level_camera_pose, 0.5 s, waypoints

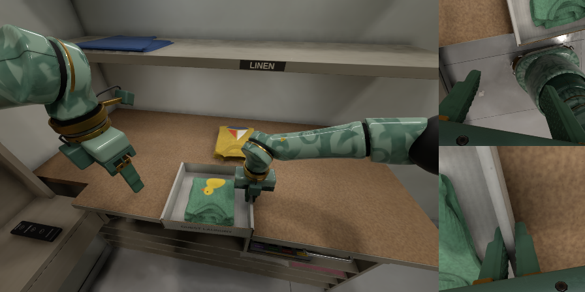R 99 482 311, 0 100 0, 99 0 -10, 9. L -192 270 222, 7 100 5, 84 -3 -54, 69. Base. Head 6 40. Camera 516, 0 65 76, 100 0 0
R525620328500600500599500490009 L452567306507600505584497446069 B500500500 E500500

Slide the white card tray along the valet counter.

R575620327500600500599500487006
